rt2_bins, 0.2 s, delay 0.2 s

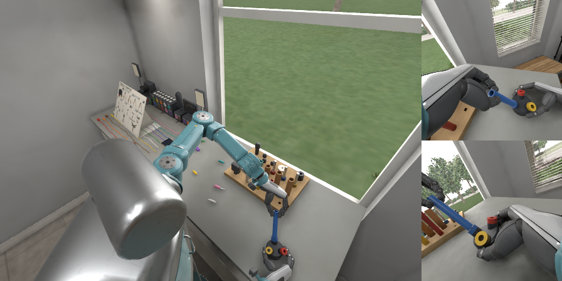R 458 156 18, -3 93 -37, 100 3 0, 60, tips 15 8 124, 24 84 125, 7 82 125. L 454 244 143, 0 -47 -88, -100 -7 3, 10, tips 16 -36 124, 24 -60 125, 6 -60 124. Base. Camera 286 -167 863, -11 75 -65, 99 9 -6

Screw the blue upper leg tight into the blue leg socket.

0 128 128 128 128 128 128 134 128 128 128 128 128 128 128 128 128 128 128 128 130 110 95 255 128 129 129 128 128 128 128 128 128 128 128 128
